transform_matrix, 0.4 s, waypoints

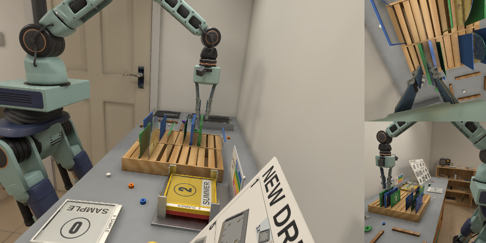R 608 100 959, 0 0 -100, -100 -2 0, 20. Base. Camera 628 -742 1178, -11 95 -29, 99 14 7
matrix: 0.019 -1.000 -0.004 0.608 -1.000 -0.019 0.005 0.100 -0.005 0.004 -1.000 0.959; gripper: 0.020
base: 0.000 0.000 0.000

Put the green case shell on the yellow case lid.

matrix: 0.019 -1.000 -0.003 0.607 -1.000 -0.019 0.005 0.100 -0.005 0.003 -1.000 0.941; gripper: 0.000
